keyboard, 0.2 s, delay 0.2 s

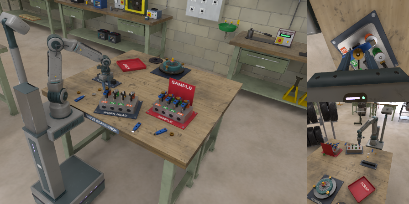R -309 913 1559, 0 100 -1, 60 1 80, 39. Base. Camera 2050, 3 55 83, 100 -6 0

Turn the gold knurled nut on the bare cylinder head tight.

> q18
